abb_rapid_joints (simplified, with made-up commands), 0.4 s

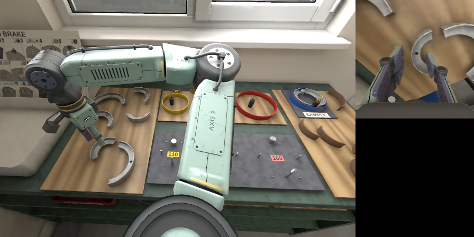R joints 18 107 -79 118 110 -91 136, 519 288 66, 0 0 -100, -56 -83 0, 40. Torso joints 562. Base. Camera 234 3 490, 67 3 -74, 4 -100 0
MoveAbsJ [17.6,107.1,-79.4,117.8,110.4,-91.1,136.1], v10, fine, tool0;
g_MoveTo 39.9;
Set_torso [562.2];
Set_base [0.0,0.0,0.0];

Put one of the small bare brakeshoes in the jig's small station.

MoveAbsJ [17.3,105.4,-82.2,120.0,107.2,-89.1,137.7], v80, fine, tool0;
Set_base [0.0,-0.1,0.0];
